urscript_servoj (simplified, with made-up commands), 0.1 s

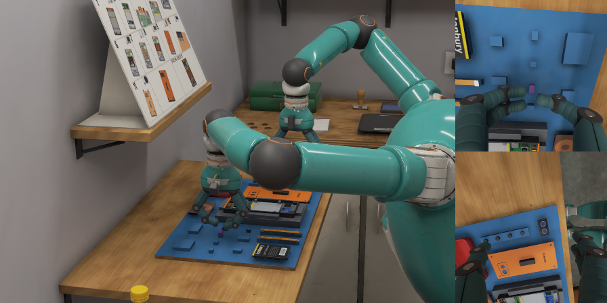R joints -25 146 69 117 -57 75 77, 386 -145 981, 0 0 -100, -99 17 0, 126, tips 0 -75 146, 12 74 147, -12 74 147. L joints 117 70 -80 106 -78 87 62, 498 184 931, 1 0 -100, 100 0 1, 13, tips 0 16 129, 12 -14 131, -12 -14 131. Torso joints 394. Base. Camera 89 1681 1602, 24 -92 -30, -97 -25 -2
right: servoj([-0.4310, 2.5533, 1.2018, 2.0433, -0.9887, 1.3118, 1.3491])
right: rq_move(0)
right: set_thumb([0.000, -0.075, 0.146])
right: set_index([0.012, 0.074, 0.147])
right: set_middle([-0.012, 0.074, 0.147])
left: servoj([2.0468, 1.2247, -1.3968, 1.8526, -1.3572, 1.5245, 1.0800])
left: rq_move(229)
left: set_thumb([0.000, 0.016, 0.129])
left: set_index([0.012, -0.014, 0.131])
left: set_middle([-0.012, -0.014, 0.131])
set_torso([0.394])
set_base([0.000, 0.000, 0.0000])

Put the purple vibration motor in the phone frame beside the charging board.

left: servoj([2.0449, 1.2207, -1.3976, 1.8471, -1.3549, 1.5270, 1.0720])
left: rq_move(228)
left: set_thumb([0.000, 0.016, 0.130])
left: set_index([0.012, -0.015, 0.131])
set_base([0.000, 0.000, 0.0001])
